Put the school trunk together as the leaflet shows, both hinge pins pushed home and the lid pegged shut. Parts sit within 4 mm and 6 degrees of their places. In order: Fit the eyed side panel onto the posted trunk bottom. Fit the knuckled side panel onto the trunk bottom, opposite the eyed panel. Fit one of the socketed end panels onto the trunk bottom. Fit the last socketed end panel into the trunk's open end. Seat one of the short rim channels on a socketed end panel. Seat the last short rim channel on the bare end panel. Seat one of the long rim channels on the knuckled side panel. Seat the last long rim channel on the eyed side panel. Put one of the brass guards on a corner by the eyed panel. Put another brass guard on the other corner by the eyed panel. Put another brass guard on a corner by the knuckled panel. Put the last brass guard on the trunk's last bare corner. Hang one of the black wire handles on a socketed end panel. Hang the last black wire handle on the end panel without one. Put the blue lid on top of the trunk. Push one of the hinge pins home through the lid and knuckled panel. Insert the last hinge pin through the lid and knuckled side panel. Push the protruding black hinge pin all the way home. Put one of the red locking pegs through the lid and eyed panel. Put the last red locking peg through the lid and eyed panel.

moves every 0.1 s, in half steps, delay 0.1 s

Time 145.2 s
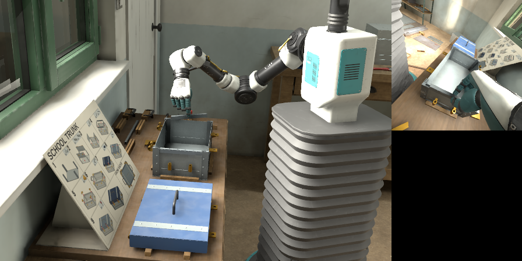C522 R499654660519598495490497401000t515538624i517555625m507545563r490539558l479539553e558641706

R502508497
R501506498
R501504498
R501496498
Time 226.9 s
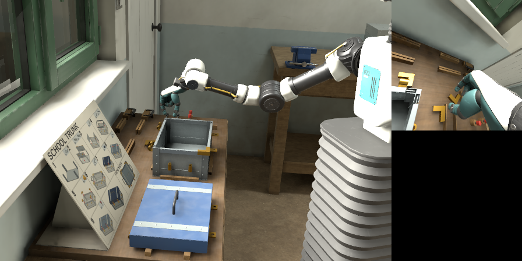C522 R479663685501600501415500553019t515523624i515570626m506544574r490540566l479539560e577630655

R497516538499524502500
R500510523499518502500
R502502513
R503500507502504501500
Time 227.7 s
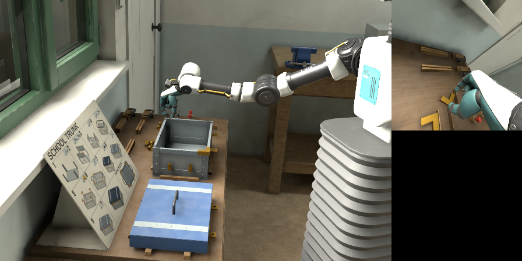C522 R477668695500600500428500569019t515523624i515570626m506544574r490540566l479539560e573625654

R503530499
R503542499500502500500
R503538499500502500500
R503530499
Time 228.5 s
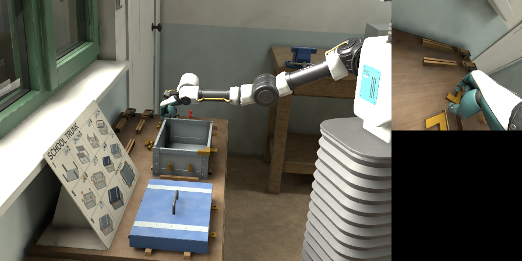C522 R477679695500600500429501570019t515523624i515570626m506544574r490540566l479539560e571623651

hold
R506510499t500506500i500494500
R505524496
R505522496t500506500i500494500
Rt500505500i500494500
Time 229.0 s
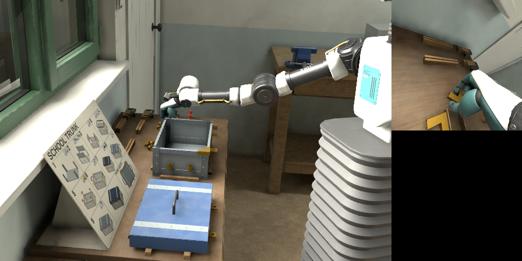C522 R477682695501600500429501570012t515528624i515565626m506544574r490540566l479539560e570623651

Rt500504500i501494500
Rt500504500i501493500
Rt500504500i501493500
Rt500505500
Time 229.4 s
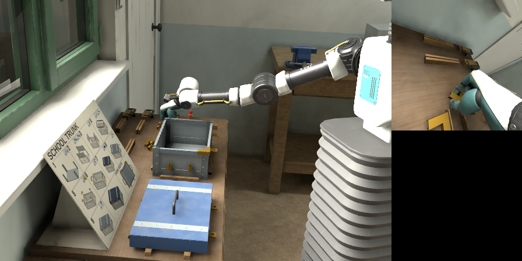C522 R477683695500600500429500570005t515532625i516560626m506544574r490540566l479539560e570622650

Rt500505498i501493497r500501499
Rt501510496i502488495m500500497r500500497l500500498
Rt501515494i502484493
Ri502486494m500500497r500500497l501500497
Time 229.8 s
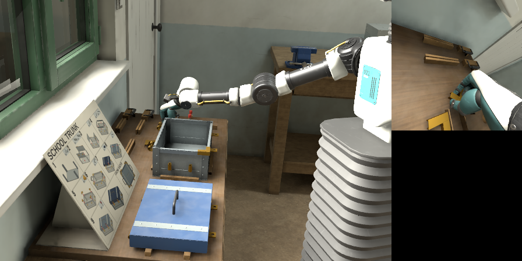C522 R477683695500600500429501570003t515533624i516557625m506544572r490540564l479539558e570622650

Rm500500497r500500497l501501497
Rt502514496m500500497r500500497
Rm500500497r500500497l500500498
Rm500500497r500500497l500500498
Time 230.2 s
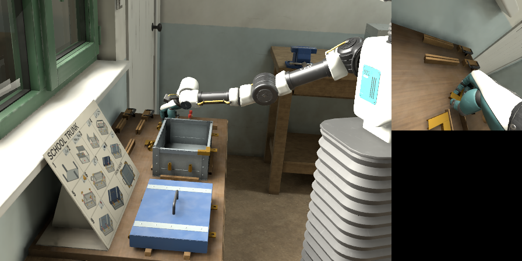C522 R477683695500600500429501570003t515533624i516557625m506544569r491540561l479540555e570622650

R506492499
Rm500500497r500501497l500501498
hold
Rm500500497l500501498
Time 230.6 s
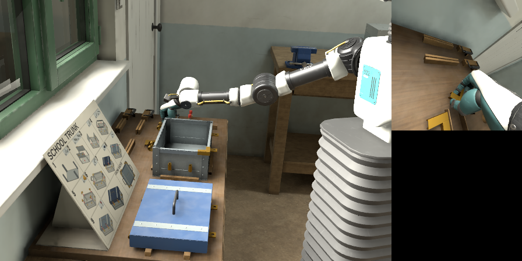C522 R477683695500600500429501570003t515533624i516557625m506544566r491540558l479540553e570622650

Rr499501499
R507486497
R505468496500498500500
R510452492501494498500m500501499r500502499l500501499
R517442480501490498500
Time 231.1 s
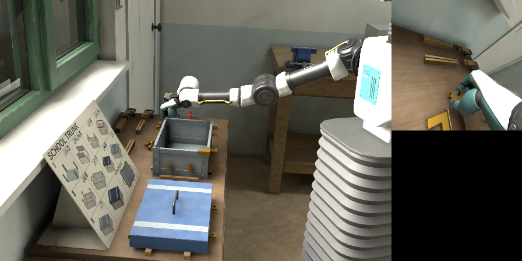C522 R477681695501600500428501570003t515533624i516557625m506544563r490541557l478541552e571624651

R527442468501484498500
R538444458500480500500
R547446454500478500500
R558448449500476500500
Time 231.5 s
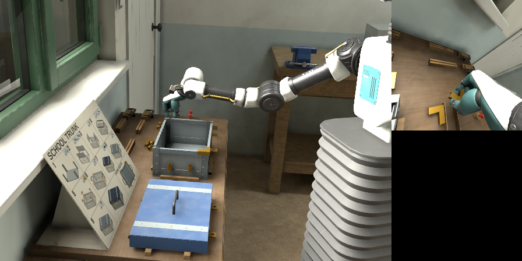C522 R481671690501600501422500563003t515533624i516557625m507546563r490543556l478542551e578632656

R566446442500472500500
R575444433500468500500
R582444429499466502500
R587446425499464502500
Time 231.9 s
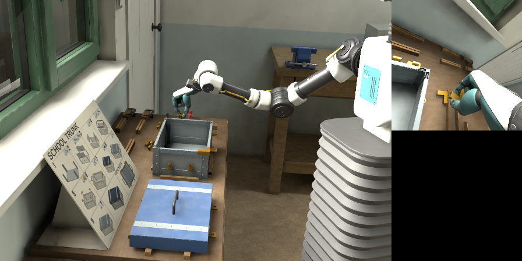C522 R495660677500600502411499546003t515533624i516557625m507546563r490543556l478542551e594641667

R590454420497464501500
R590462417498464499500
R582478421498466499500
R570492433498472499500
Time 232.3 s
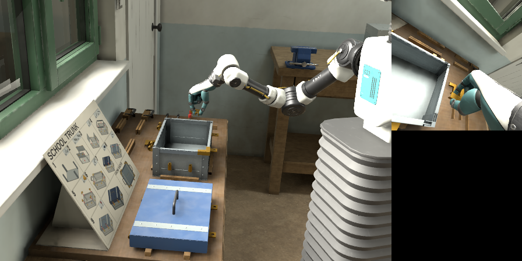C522 R509653664498600502404498527003t515533624i516557625m507546563r490543556l478542551e604641676

R553502448498478499500
R538504462497484501500
R521504478
R509500489
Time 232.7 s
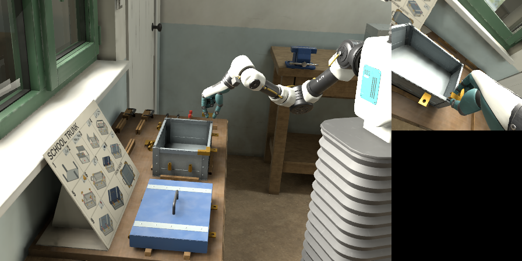C522 R520653654498600501401498511003t515533624i516557625m507546563r490543556l478542551e611641681

hold
hold
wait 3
R499498497
hold
